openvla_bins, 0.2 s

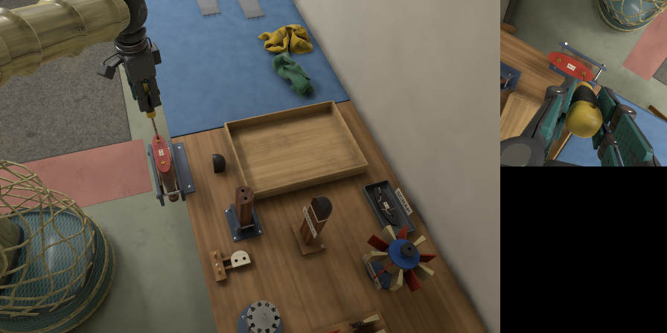R -244 -165 883, -5 54 84, -50 -74 45, 30. Base. Camera 983, 5 -53 -85

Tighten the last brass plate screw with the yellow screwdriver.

128 128 128 132 82 55 0 128 128 128
